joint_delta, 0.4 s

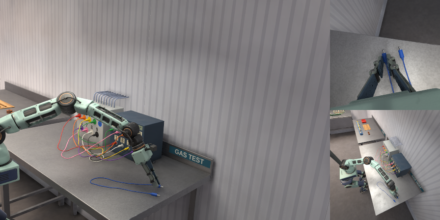R joints 21 65 -52 64 52 42 -7, 534 -586 41, 21 -46 -86, -90 -43 0, 12. Torso joints 297. Base. Camera -485 -1447 741, 75 62 -24, 65 -76 8

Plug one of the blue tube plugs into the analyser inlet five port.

R440360535622473491353488 B500500500
